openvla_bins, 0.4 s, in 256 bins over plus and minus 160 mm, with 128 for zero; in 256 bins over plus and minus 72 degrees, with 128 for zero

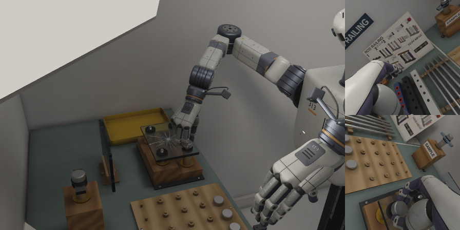R 52 91 1175, -1 86 51, -54 42 -73, 26, tips 17 25 124, 24 66 125, 6 67 125, -10 41 57, -22 41 51. L 208 162 637, -1 86 50, 96 -14 26, 96, tips 15 12 123, 21 -106 124, 4 -106 125, -13 -107 122, -28 -104 102. Base. Camera 1596, 0 -87 -50

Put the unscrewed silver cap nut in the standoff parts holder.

127 128 128 129 70 95 31 128 128 128 128 128 128 128 128 128 128 129 127 128 128 128 128 128 128 128 128 128 255 128 128 128 128 128 128 128 128 128 128 128 128 128 128 128 128 128 128
